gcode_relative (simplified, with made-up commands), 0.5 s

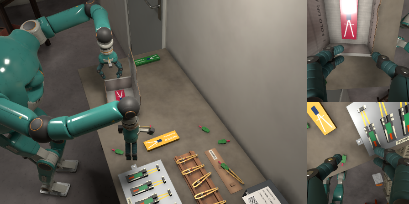R 666 -308 133, 0 0 -100, 6 -100 0, 63, tips 0 -41 146, 12 40 147, -12 40 147. L 486 125 122, 0 0 -100, -95 -32 0, 55, tips 0 36 145, 12 -35 147, -12 -36 147. Base. Camera 805 -866 986, -7 69 -72, 100 9 -1

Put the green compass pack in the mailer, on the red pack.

T1 G91 G1 X0.0 Y0.0 Z0.0 A0.0 B0.0 C0.0 S63.6
T2 G91 G1 X-27.5 Y72.0 Z6.2 A0.0 B-0.2 C11.5 S63.9
T2 M100 (thumb) 0.0 4.3 0.0
T2 M100 (index) 0.0 -4.8 0.0
T2 M100 (middle) 0.0 -3.7 0.0
